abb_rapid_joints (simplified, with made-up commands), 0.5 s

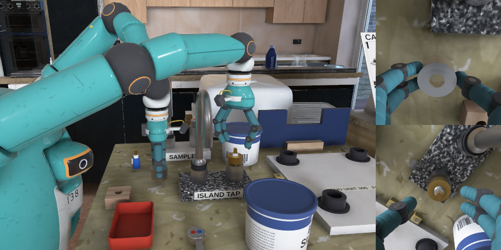R joints 126 16 -116 34 -39 91 85, 561 10 1129, 0 -1 -100, -65 76 -1, 56, tips 0 -37 145, 12 36 146, -12 37 146. L joints 143 42 -123 114 -48 51 -23, 358 51 1036, 0 -1 -100, -2 -100 1, 38, tips 0 27 145, 12 -27 146, -12 -28 146. Torso joints 486. Base. Camera 357 -698 1395, 10 95 -30, 99 -11 0
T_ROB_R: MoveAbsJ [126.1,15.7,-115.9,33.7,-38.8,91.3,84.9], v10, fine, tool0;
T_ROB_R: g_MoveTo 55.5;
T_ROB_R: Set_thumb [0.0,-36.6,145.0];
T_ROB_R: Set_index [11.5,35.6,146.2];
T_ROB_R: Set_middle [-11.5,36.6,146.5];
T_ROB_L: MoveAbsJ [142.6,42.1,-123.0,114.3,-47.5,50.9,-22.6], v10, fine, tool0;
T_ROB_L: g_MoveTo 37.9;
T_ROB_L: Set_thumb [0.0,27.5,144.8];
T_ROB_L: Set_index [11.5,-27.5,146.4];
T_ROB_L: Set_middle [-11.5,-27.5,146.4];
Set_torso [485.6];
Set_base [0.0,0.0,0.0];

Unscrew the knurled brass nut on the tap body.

T_ROB_R: MoveAbsJ [125.5,16.3,-116.0,36.4,-39.2,88.9,85.8], v30, fine, tool0;
T_ROB_R: g_MoveTo 42.1;
T_ROB_R: Set_thumb [0.0,-30.0,144.5];
T_ROB_R: Set_index [11.5,30.3,146.0];
T_ROB_R: Set_middle [-11.5,30.8,146.0];
T_ROB_L: MoveAbsJ [141.3,41.2,-123.4,114.3,-48.4,49.7,-22.2], v30, fine, tool0;
T_ROB_L: g_MoveTo 23.2;
T_ROB_L: Set_thumb [0.0,2.5,135.8];
T_ROB_L: Set_index [11.5,-7.4,140.4];
T_ROB_L: Set_middle [-11.5,-7.5,140.4];
